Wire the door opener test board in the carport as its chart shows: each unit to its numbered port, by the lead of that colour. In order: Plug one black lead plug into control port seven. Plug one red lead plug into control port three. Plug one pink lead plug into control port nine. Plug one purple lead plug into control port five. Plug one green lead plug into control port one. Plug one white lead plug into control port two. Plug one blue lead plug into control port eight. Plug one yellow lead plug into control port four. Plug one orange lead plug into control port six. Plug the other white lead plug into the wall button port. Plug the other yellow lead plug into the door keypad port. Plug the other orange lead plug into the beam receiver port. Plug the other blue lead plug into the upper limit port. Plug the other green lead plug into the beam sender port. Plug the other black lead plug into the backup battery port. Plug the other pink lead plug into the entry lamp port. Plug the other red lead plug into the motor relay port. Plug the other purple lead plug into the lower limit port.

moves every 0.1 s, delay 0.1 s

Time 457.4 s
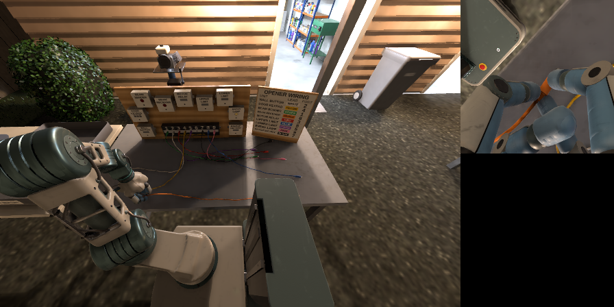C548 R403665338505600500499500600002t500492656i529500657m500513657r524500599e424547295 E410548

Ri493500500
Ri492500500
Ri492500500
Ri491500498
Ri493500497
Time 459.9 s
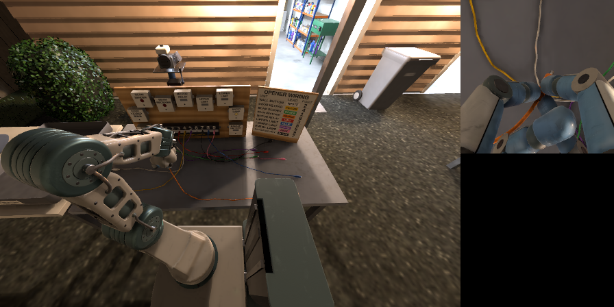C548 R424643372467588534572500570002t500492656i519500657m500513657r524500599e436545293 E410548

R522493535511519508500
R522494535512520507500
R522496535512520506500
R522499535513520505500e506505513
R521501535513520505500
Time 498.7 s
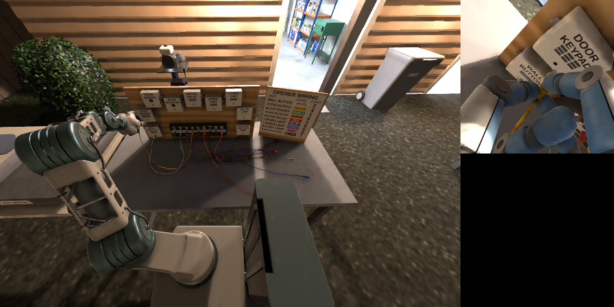C548 R381625422493562578600500508002t500491657i523500657m500512656r524500599e413556311 E410548

R498505506
hold
R500500499
hold
hold
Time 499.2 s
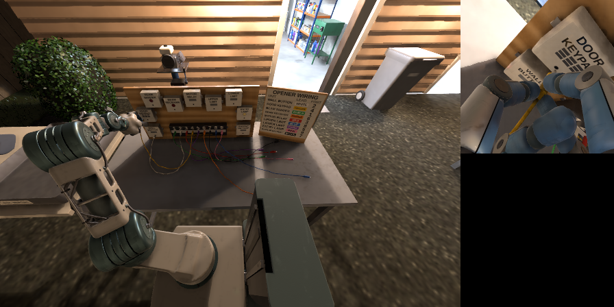C548 R380627424494561579600500507002t500491657i523500657m500512656r524500599e412558314 E410548

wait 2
R501501505499500499500
R501503509498500499500
R502505511498500500500
R502505509498500500500
R502504506
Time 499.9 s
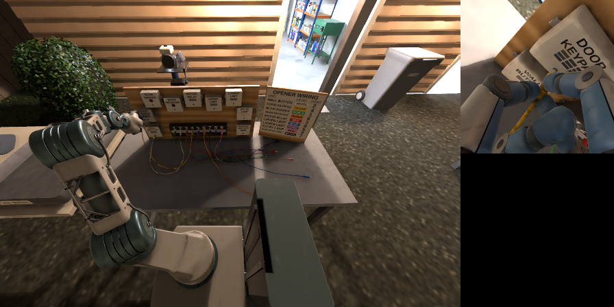C548 R381628427494563577600500507002t500491657i523500657m500512656r524500599e412559317 E410548

R503505505
R502505504
R502504504
R502502504
R501501504
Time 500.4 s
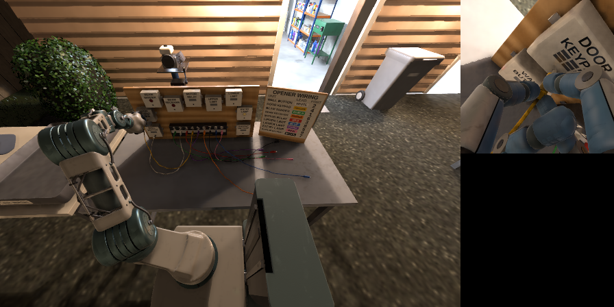C548 R382630430495564577600500507002t500491657i523500657m500512656r524500599e412561320 E410548

R500500505i503500500
R500500505i505500501
Ri507500501
Ri502500501
Ri499500500
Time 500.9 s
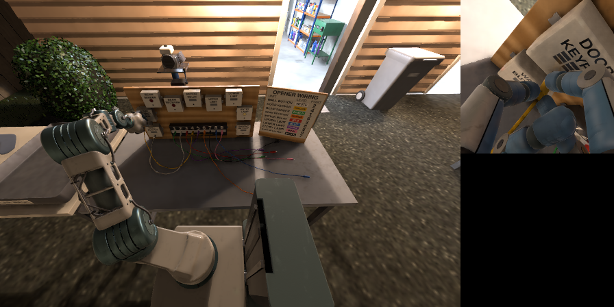C548 R382631431495564576600500507002t500491657i526500658m500512656r524500599e412561321 E410548

Ri497500500
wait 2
R501499504
R501499505
R500499506
R500499506500500500500
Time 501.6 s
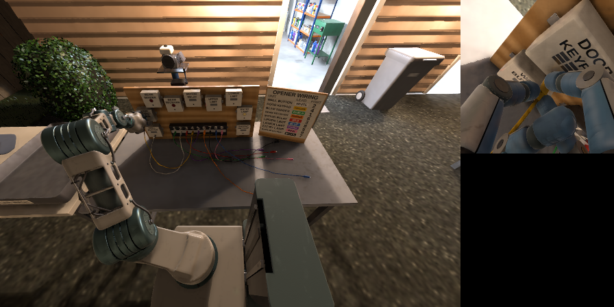C548 R382631432494564576600500507002t500491657i525500658m500512656r524500599e412561322 E410548

R501499508499500500500
R501499509
R501498509
R501498509
R501498509500500501500
